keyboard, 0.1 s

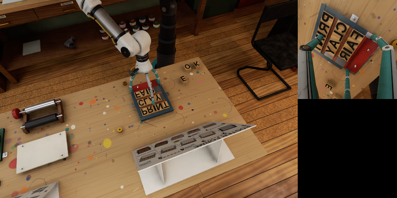R -28 810 575, 9 97 -24, -32 25 91, 174, tips 0 -95 199, 80 46 200, -81 47 200. Base. Camera 839, -2 84 54, 100 3 0

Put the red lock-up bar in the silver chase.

> r3
